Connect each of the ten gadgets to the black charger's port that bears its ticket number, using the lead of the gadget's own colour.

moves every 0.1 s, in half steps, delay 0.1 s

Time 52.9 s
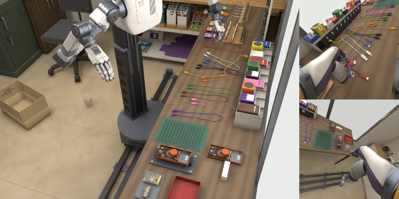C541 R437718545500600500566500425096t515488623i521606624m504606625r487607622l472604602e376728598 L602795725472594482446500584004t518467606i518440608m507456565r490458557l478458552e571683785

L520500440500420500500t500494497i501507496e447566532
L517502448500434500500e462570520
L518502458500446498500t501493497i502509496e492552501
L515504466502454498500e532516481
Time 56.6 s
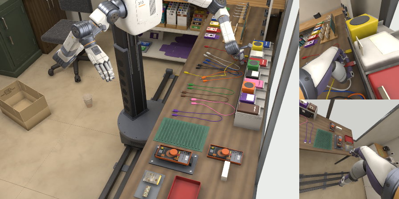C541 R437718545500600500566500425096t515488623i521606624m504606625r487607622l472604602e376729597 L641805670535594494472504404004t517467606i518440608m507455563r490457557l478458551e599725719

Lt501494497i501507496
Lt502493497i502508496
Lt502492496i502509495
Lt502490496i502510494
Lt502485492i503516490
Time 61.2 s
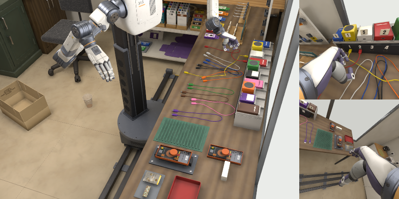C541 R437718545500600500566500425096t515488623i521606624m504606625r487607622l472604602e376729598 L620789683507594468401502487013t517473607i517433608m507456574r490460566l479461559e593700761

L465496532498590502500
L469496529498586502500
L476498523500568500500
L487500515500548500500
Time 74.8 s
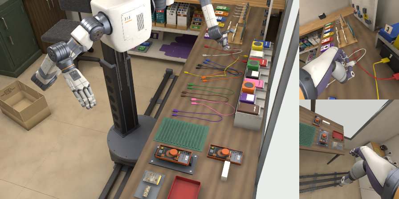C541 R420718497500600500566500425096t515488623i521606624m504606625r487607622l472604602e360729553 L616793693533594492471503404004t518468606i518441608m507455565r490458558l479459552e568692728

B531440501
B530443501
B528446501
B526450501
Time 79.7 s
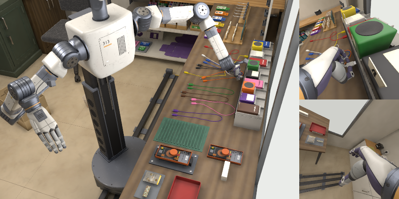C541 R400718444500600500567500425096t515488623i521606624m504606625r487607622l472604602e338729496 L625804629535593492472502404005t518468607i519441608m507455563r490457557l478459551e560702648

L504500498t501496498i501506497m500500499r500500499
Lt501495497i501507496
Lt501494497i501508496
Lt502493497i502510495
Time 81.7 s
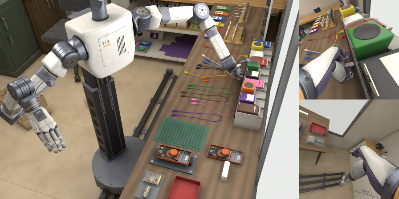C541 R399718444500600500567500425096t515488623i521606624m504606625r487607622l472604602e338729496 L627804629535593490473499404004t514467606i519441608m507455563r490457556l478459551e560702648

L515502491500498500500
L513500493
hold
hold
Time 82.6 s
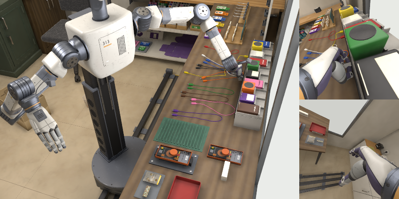C541 R400718444500600500566500425096t515488623i521606624m504606625r487607622l472604602e338729496 L628804628535593490474499403004t515467607i518440609m507455563r490457556l478459551e561703647

L475504508502508504500t500504501
L471506511t501500500i500497500m500501503r500501502l500501501
L475508510t502499498m500501506r500501504l500501503
L484506505l501503504
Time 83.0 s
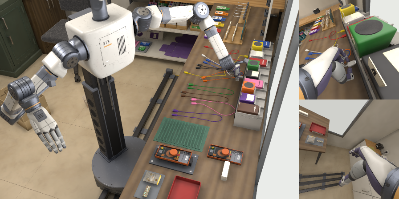C541 R400718444500600500566500425096t515488623i521606624m504606625r487607622l472604602e338729496 L624805629533594490471500404011t515472608i518436609m507456563r490457556l478459551e560702650

Lt502499499i500500499m500500506r500501506l501501505
Lm500500506
Lr500501505l500500503
hold
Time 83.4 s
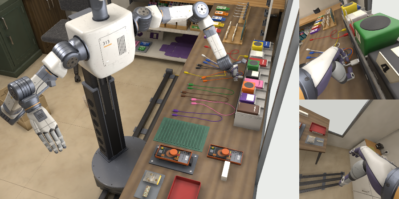C541 R400718444500600500566500425096t515488623i521606624m504606625r487607622l472604602e338729496 L622806630533594490471500404009t517470606i518436608m507456571r490459563l479461557e559702651

Lt500495500i500505500m499500501l500500502
L498502500r500500501
Li500505500m500500501
Li500505500
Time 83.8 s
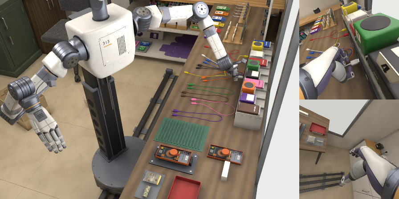C541 R400718444500600500566500425096t515488623i521606624m504606625r487607622l472604602e338729496 L622806630533594490471500404004t517467606i518439608m506457574r490460566l478461559e559702651

Lt500499500i500505500
Lt500503500i501505500
L502500500t500504500i501505500
L504498500t500501500i500501500
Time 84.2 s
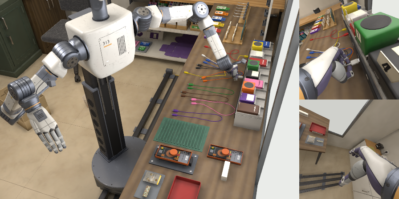C541 R400718444500600500566500425096t515488623i521606624m504606625r487607622l472604602e338729496 L622806630533594490471500404000t517466606i519444608m507457574r490460566l478461559e559702651

L506498497t500497499i500502498m500500499r500500499e503496494
L508498497t501493498i501503497m500500497r500500497l501500498e503496494
L508500495500502500500t501492497i501506497e503500494
L510500495m500500497r500500497l501499497e502500496
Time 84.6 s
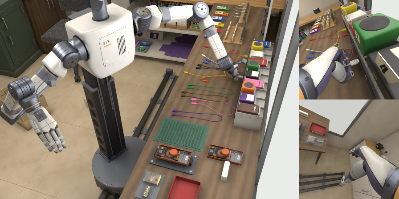C541 R400718444500600500567500425096t515488623i521606624m504606625r487607622l472604602e338729496 L622806630533594490471500404000t517465605i519447607m507456573r490460565l479461559e560701650

L511498493m500500497r500500497
L513498491t501494498i501506497m500500497l501500498
L515498491m500500497r500500497l500500498
L517500488m500500497l500500498
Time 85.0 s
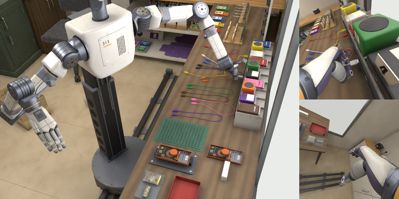C541 R400718444500600500567500425096t515488623i521606624m504606625r487607622l472604602e338729496 L623805630533594490471500404000t516463605i519447607m507456569r490460561l479460556e560701650

L517500486m500500497r500499497l500500498
hold
Lm500500497r500499497l500499498
hold
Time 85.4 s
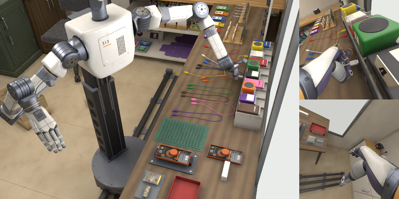C541 R399718444500600500567499425096t515488623i521606624m504606625r487607622l472604602e338729496 L623805630533594490471500404000t516462605i519447607m507456566r490459558l479460553e560701649

hold
L517502486m500499499r500499499l500499499
L517504484
hold
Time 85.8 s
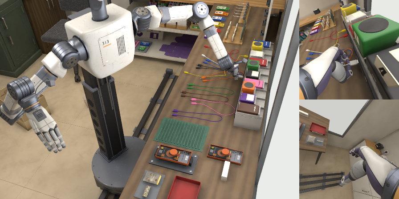C541 R399718444500600500567499425096t515488623i521606624m504606625r487607622l472604602e338729496 L623805630533594490471500404000t516462605i519446607m507456563r490458556l478459551e560701649

L515500487
hold
hold
hold
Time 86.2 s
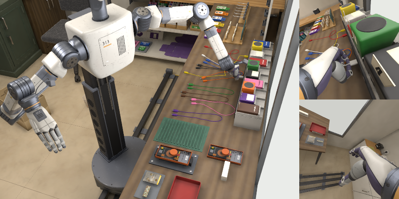C541 R399718444500600500566500425096t515488623i521606624m504606625r487607622l472604602e338729496 L624806630533594490471500404000t516462605i519446607m507455563r490458556l478458551e560702648

hold
L505498491t502496498i501506497
L497498494t502502500i500498499m500501505r500501504l501502502
L497500494t502508502i499490500m499499507r500502508l501503505
Lt501510501i499488500m499501510l501502508
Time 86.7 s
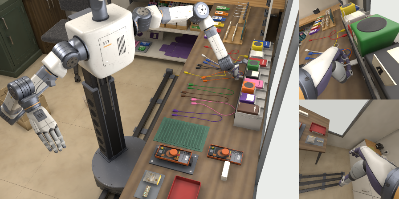C541 R400718444500600500566500425096t515488623i521606624m504606625r487607622l472604602e338729496 L623806630533594490471500404000t517462605i519446608m507456564r490458557l478459551e560702649

L500498496t500510501i498489500
L498496502t500504500i499493500m500501504r500500502l500500503
L496488504t500501500i500498500r500500502l500500501
L492480505i500501500
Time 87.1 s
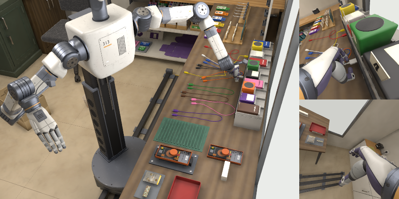C541 R400718444500600500566500425096t515488623i521606624m504606625r487607622l472604602e338729496 L623805629533594490470500405013t517473606i517432607m506457574r490460564l479461559e560701649

L484476503500506500500
L474474502500516500500
L460472500500530500500
L447468491500540500500
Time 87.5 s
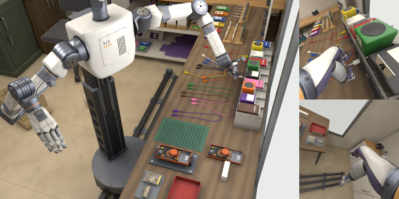C541 R400718444500600500566500425096t515488623i521606624m504606625r487607622l472604602e338729496 L620801629532594488466500406012t518472606i517433607m506457574r490460566l479461559e558698655

L430468478500554500500
L419468467500566500500
L414472460500570500500
L417476453498572500500
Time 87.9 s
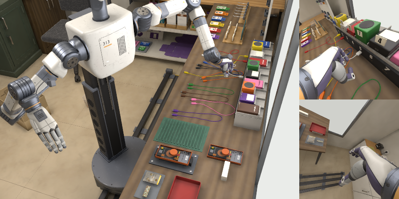C541 R400718444500600500566500425096t515488623i521606624m504606625r487607622l472604602e338729496 L606794625526594478434501425012t518472606i517433607m506457574r490460566l479461559e549693669

L419484449498572502500
L419488447498572502500
L421490445498572500500
L422492443500574500500e476490524
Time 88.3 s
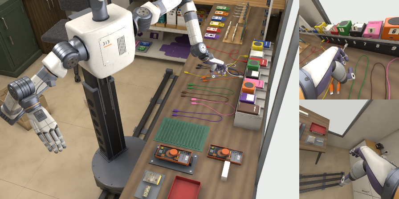C541 R400718444500600500566500425096t515488623i521606624m504606625r487607622l472604602e338729496 L589790614511594468406500467012t518472606i517433607m506457574r490460566l479461559e540688678

L422494441500572500500
L424496441498572500500
L426500441498572502500
L426502439500572502500
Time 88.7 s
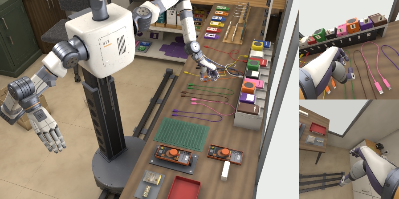C541 R400718444500600500567500425096t515488623i521606624m504606625r487607622l472604602e338729496 L572789602494594467402500518012t518472606i517433607m506457574r490460566l479461559e537687681

L426504437500572502500
L430504438498570500500
L441506447498560500500
L454506460500548500500
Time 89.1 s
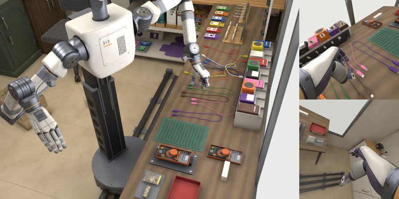C541 R400718444500600500567500425096t515488623i521606624m504606625r487607622l472604602e338729496 L556789590478594474424500565012t518472606i517433607m506457574r490460566l479461559e541687677

L461506465500542502500
L465506467500538502500
L469508471500532500500
L474508476500528498500
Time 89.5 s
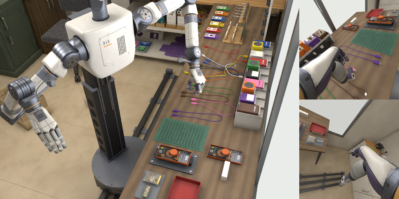C541 R400718444500600500567500425096t515488623i521606624m504606625r487607622l472604602e338729496 L546790582470594483448499586012t518472606i517433607m506457574r490460566l479461559e547690672

L476506478500526498500
L476506480500526500500
L476508478500528500500
L469514471500536500500
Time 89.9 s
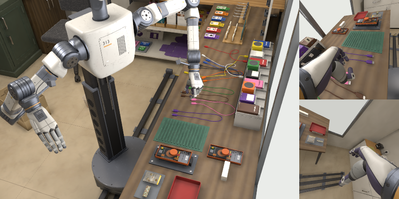C541 R400718444500600500567500425096t515488623i521606624m504606625r487607622l472604602e338729496 L541792577468594489465500594012t518472606i517433607m506457574r490460566l479461559e549694668

L458520462500548500500e519550464
L454526458500554502500e518562460
L458532464498552502500e516562456
L469532471498546500500
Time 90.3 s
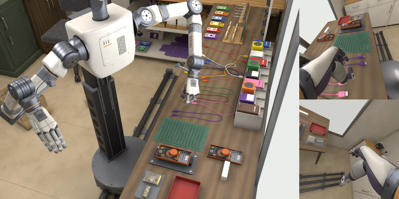C541 R400718444500600500567500425096t515488623i521606624m504606625r487607622l472604602e338729496 L533796571466594499496499600012t518472606i517433607m506457574r490460566l479461559e553703662

L482530484500534498500
L493524493500520498500
L498514498500508500500
hold
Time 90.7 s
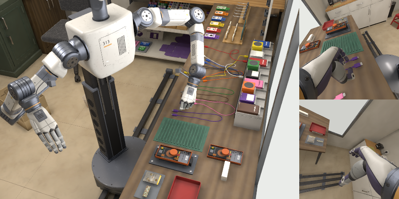C541 R400718444500600500567500425096t515488623i521606624m504606625r487607622l472604602e338729496 L529802567467594507521500598012t518472606i517433607m506457574r490460566l479461559e555712654

hold
L486514501500504500500
L474526500500506500500
L472532503
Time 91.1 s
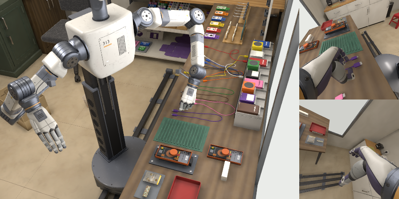C541 R400718444500600500567500425096t515488623i521606624m504606625r487607622l472604602e338729496 L528804567466594508523500597012t518472606i517433607m506457574r490460566l479461559e555713654

L480528504
L486522503
L494516503
L498512502
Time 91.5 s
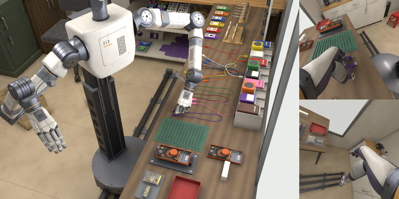C541 R400718444500600500566500425096t515488623i521606624m504606625r487607622l472604602e338729496 L523809567466594508524500597012t518472606i517433607m506457574r490460566l479461559e554717652

L500506502
L503502506
L503502510i500500501
L503502512
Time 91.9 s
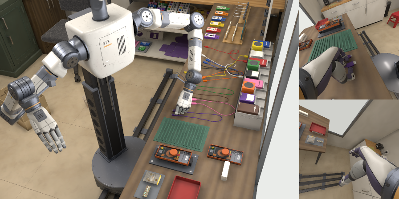C541 R400718444500600500567500425096t515488623i521606624m504606625r487607622l472604602e338729496 L523811568467594508524500597012t518472606i517433607m506457574r490460566l479461559e554718652

L503502514i500501501
L503502514
L503502514
L503504508
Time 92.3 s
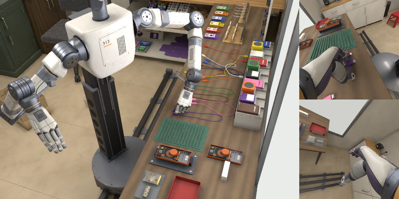C541 R400718444500600500567500425096t515488623i521606624m504606625r487607622l472604602e338729496 L524811571467594508524500597012t518472606i517433608m506457574r490460566l479461559e554717654

L502508502
L500508500
L500508500
hold
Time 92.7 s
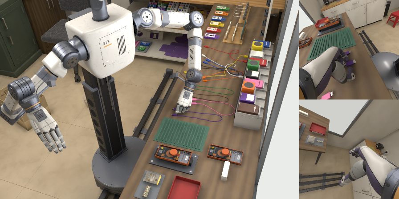C541 R400718444500600500566500425096t515488623i521606624m504606625r487607622l472604602e338729496 L524812572466594508524500597012t518472606i517434608m506457574r490460566l479461559e553717654

Li500499500
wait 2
Lt499495501i500504501
hold
L500504500i500505500
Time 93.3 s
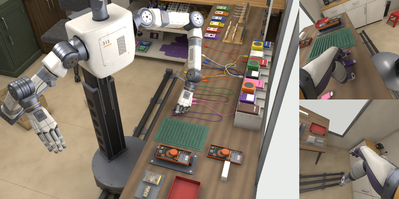C541 R400718444500600500567500425096t515488623i521606624m504606625r487607622l472604602e338729496 L524812572467594508524500597011t518472606i518434607m506457574r490460566l479461559e553717654

L500504500i501505500
Li501505500
L500502500t500502500i500501500
Lt500500499i500502499
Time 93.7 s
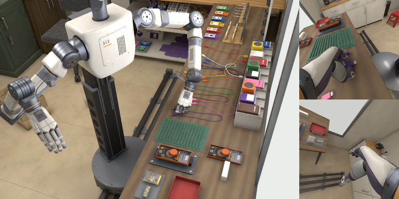C541 R400718444500600500567500425096t515488623i521606624m504606625r487607622l472604602e338729496 L524812572467594508524500597005t518468607i518439608m506457574r490460566l479461559e553717654

Lt500496497i500504497m500500497r500500497l500500498
L500504500t500493497i501506497l501500497
Lt500495498i501505498m500500497r500500497
Li501506498m500500497r500500497l501499497
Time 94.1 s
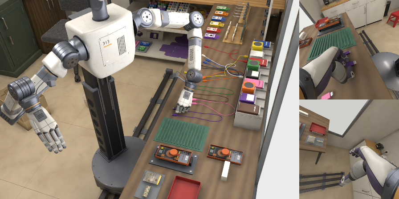C541 R400718444500600500566500425096t515488623i521606624m504606625r487607622l472604602e338729496 L524812572467594508524500597004t518467606i518440607m506457571r490460563l479461557e553717654

Lt500495498m500500497
L498504500t500494497i501507497m500500497r500500497l500500498
Li501508497m500500497r500500497l500500498
Lm500500497l500500498
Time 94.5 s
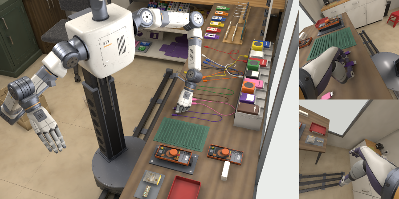C541 R400718444500600500567500425096t515488623i521606624m504606625r487607622l472604602e338729496 L524812572467594508524500597004t518467606i518440607m506457568r491460560l479460554e553717654

L500502500m500500497r499499498l500499498
Lm500500497r499499498
hold
Lm500499498r500499499l500499499
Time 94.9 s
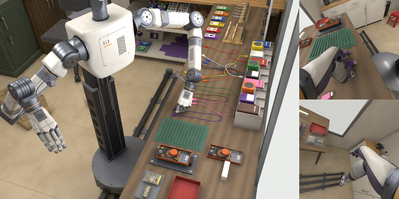C541 R400718444500600500566500425096t515488623i521606624m504606625r487607622l472604602e338729496 L524812572467594508524500597004t518467606i518440608m506456564r490459557l479459552e553717654

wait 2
L500496500m500499500r500499499
L500492500
L500484500t500495498i501507497r500499499
L500478500t500497499i501504498r500499499
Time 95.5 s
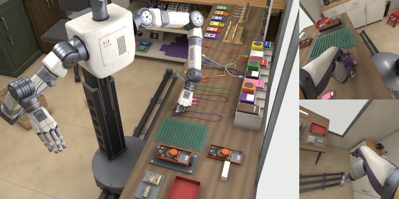C541 R400718444500600500566500425096t515488623i521606624m504606625r487607622l472604602e338729496 L524811572467594508524500597004t518467606i518440608m506455563r490458556l478459551e553717654

L502470500500494500500t500498499m500500501r500499500
L504466500500484500500r500500501l500500501
L510462501500468500500m500501502
L518460502500456500500r500500501
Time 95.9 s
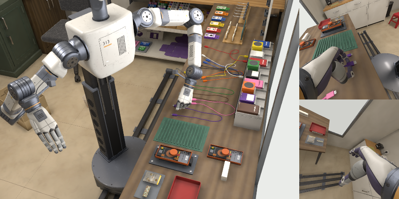C541 R400718444500600500566500425096t515488623i521606624m504606625r487607622l472604602e338729496 L525806571466594507519500598005t518467606i518440608m506455563r490457556l478458551e553713657

L522466504500454500500
L522476502498458500500
L520482500498462502500
L522482500500462502500e482494526
